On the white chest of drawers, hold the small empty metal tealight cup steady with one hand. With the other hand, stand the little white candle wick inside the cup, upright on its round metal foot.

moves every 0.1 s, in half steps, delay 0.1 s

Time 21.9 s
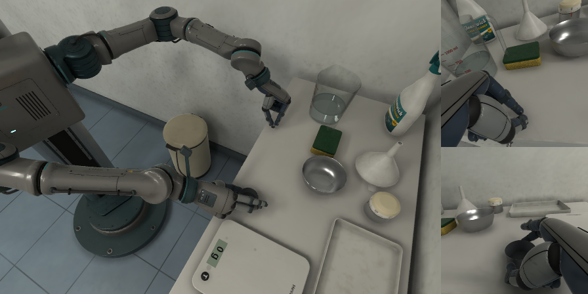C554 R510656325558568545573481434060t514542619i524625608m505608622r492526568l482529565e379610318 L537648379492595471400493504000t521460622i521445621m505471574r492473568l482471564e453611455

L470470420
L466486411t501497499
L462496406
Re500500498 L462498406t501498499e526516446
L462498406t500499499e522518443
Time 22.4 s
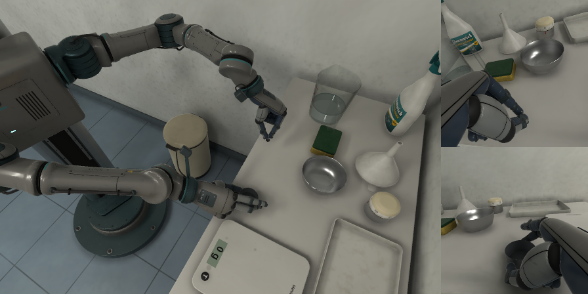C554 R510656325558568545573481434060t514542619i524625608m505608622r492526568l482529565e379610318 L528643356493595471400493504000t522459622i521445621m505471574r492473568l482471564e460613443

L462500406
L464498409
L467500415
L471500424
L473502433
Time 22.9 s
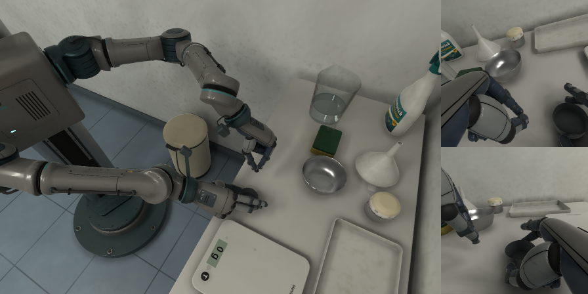C554 R510656325558568545573481434060t514541619i524625608m505608622r492526568l482529565e379610318 L518642332492595471400493504000t522459622i521445621m505471574r492473568l482471564e465615426

L477506446
L484508460
L492506480
L497502493
hold
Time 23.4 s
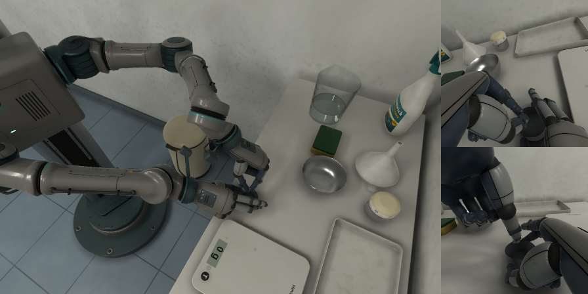C554 R510656325558568545573481434060t514541619i524625608m505608622r492526568l482529565e379610318 L513643321492595471400493504000t522459622i521445621m505471574r492473568l482471564e465615418

hold
L501516496e499516496
L500532492e499518496
L500538492e498516500
L501530496
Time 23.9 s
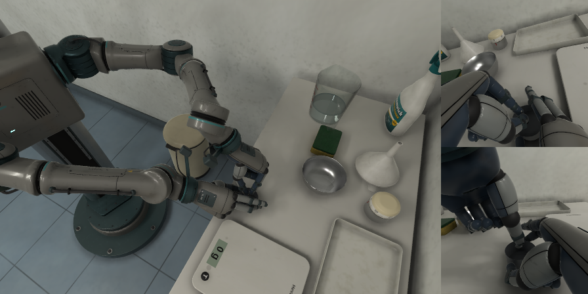C554 R510656325558568545573481434060t514541619i524625608m505608622r492526568l482529565e379610318 L513648320492595471400493504000t522459622i521445621m505471574r492473568l482471564e465618418

R500500500 L498526498
L498520500
L500510500
hold
hold
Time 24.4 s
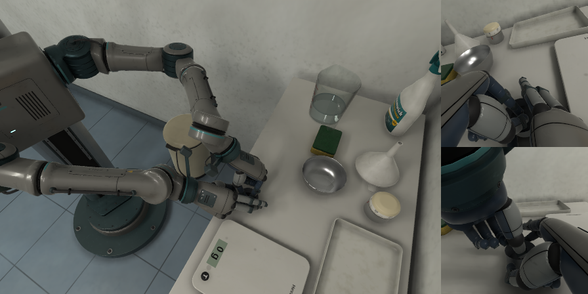C554 R510656325558568545573481434060t514541619i524625608m505608622r492526568l482529565e379610318 L513653319492595471400493504000t522459622i521445621m505471574r492473568l482471564e465619418

Lt501503500i500498500
Lt502503500
Lt503503500i500497501
Lt500504501i500501500
Lt498503501i500501500
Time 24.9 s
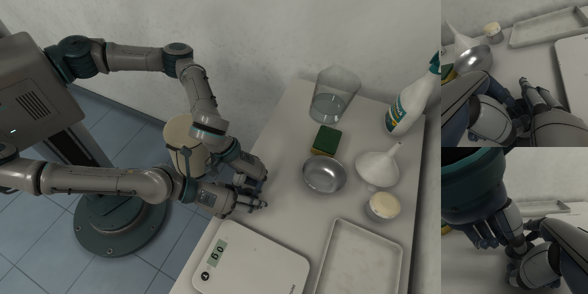C554 R510656325558568545573481434060t514541619i524625608m505608622r492526568l482529565e379610318 L513653319492595471400493504000t524463622i521443622m505471574r492473568l482471564e465619418

Lt497502501i501500500
Lt498500500i500499500
hold
Li500501500
Lt499500500
hold
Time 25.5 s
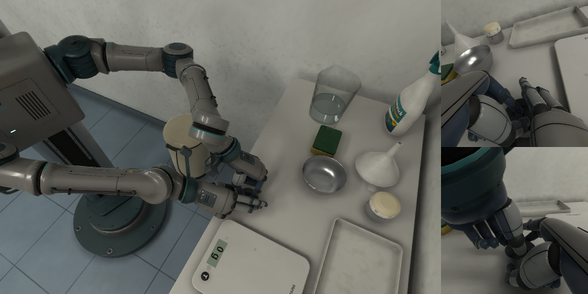C554 R510656325558568545573481434060t514541619i524625608m505608622r492526568l482529565e379610318 L513653319492595471400493504000t521464622i521444621m505471574r492473568l482471564e465619418

Li500498501
L500498500
L502482500
L504464503i500498500
L502456511i500499500
L503458517
